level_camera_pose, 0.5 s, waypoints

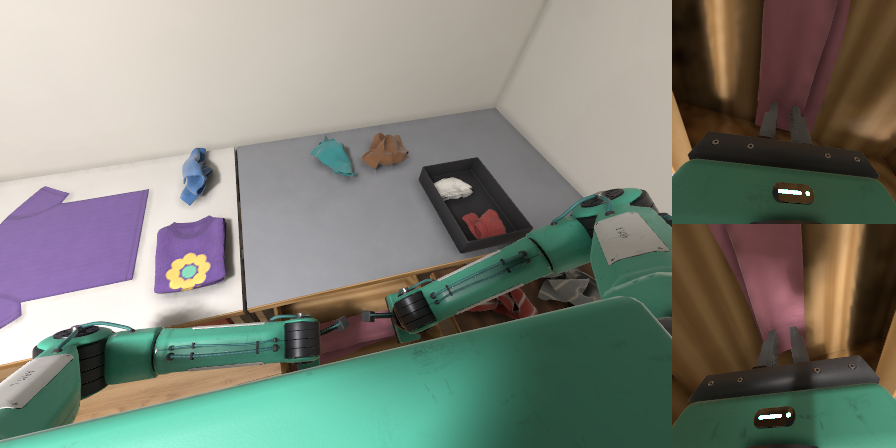R 155 792 247, -4 98 21, -22 -21 95, 19. L -76 791 188, -5 98 20, 23 21 -95, 19. Base. Head -12 54. Camera 1508, 0 81 59, 100 0 0
R539698312496598521478479595019 L481698297495598520523521405019 B500500500 E500500

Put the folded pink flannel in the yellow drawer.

R539698310500600502477498597025 L481698295499600502524502403025
